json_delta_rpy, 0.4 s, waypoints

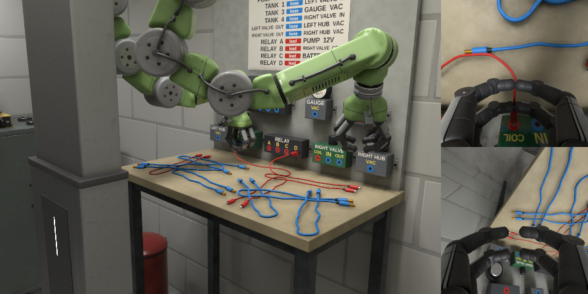R 406 -417 179, 33 24 -91, -58 82 0, 13, tips 18 -15 130, 18 14 130, -18 15 130, -18 -14 130. L 595 152 52, 10 0 -99, 1 100 0, 0, tips 18 7 131, 18 -7 132, -18 -8 130, -18 8 130. Base. Camera -512 -889 395, 68 70 -21, 72 -69 0

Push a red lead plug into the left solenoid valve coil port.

{"right": {"position": {"x": 0.4, "y": -0.1, "z": -0.3}, "rotation": {"roll": 0.0, "pitch": 0.1, "yaw": 0.0}, "thumb": {"thumb_x": 0.0, "thumb_y": -0.1, "thumb_z": -0.1}, "index": {"index_x": 0.0, "index_y": 0.7, "index_z": -0.3}, "middle": {"middle_x": 0.0, "middle_y": -0.5, "middle_z": 0.5}, "ring": {"ring_x": 0.0, "ring_y": -0.7, "ring_z": -0.3}}, "left": {"position": {"x": 11.1, "y": -1.9, "z": 10.2}, "rotation": {"roll": -0.2, "pitch": -2.0, "yaw": 0.0}, "thumb": {"thumb_x": 0.0, "thumb_y": -15.1, "thumb_z": -11.0}, "index": {"index_x": 0.0, "index_y": 24.0, "index_z": -19.0}, "middle": {"middle_x": 0.0, "middle_y": 22.0, "middle_z": -16.0}, "ring": {"ring_x": 0.0, "ring_y": -22.0, "ring_z": -16.0}}, "base": {"forward": -0.1, "left": 0.0, "turn_left": 0.0}}
